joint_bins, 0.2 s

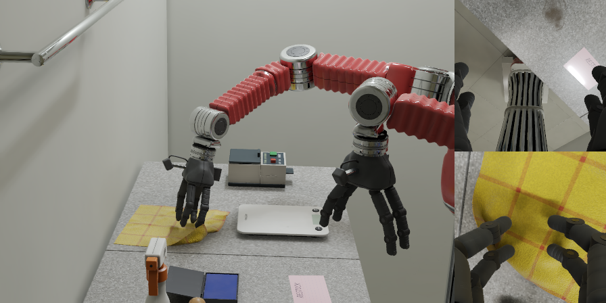R joints 109 83 -122 90 91 -58 126, 491 -579 905, 28 2 -96, -47 -87 -16, 38, tips 18 -27 147, 18 27 147, -18 27 147, -18 -27 147. L joints 99 6 -80 70 -88 102 -25, 549 -26 1089, 0 0 -100, 0 -100 0, 126, tips 18 74 147, 18 -74 147, -18 -74 147, -18 74 147. Torso joints 448. Camera 1556 706 1656, -64 -69 -33, -74 67 2

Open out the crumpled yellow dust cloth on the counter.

123 126 127 126 129 134 128 77 128 128 128 128 128 128 128 128 128 128 128 128 128 128 128 128 128 128 128 255 128 128 128 128 128 128 128 128 128 128 128 128 128
